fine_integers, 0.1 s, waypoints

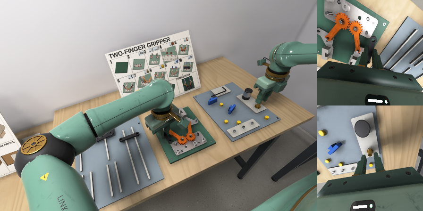R 441 -371 59, 1 0 -100, -1 -100 0, 23. L 469 78 64, 1 1 -100, -22 97 1, 13. Base. Camera 161 178 556, 67 -20 -72, -39 -92 -10
44109,-37066,5903,-31409,193,-86,2258,46881,7849,6419,-3529,31131,163,1271,0,0,0

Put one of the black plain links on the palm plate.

44142,-37000,5944,-31353,266,-33,2258,46580,6640,5770,-6380,30759,95,0,-8,51,0
